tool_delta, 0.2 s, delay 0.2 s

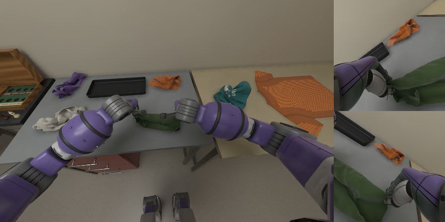R 56 490 312, 0 100 0, 3 0 100, 0, tips 14 38 125, 22 49 125, 6 48 126, -10 43 56. L -158 490 322, 0 100 0, 9 0 -100, 0, tips 15 -38 125, 21 -51 126, 3 -47 125, -10 -43 56. Base. Head -5 55. Camera 1342, 0 82 57, 100 0 0

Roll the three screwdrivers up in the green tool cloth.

R501501497t504527488i497487494m499488493r500500500 L499500497t502475490i500514494m502509494r500500500 B500500500
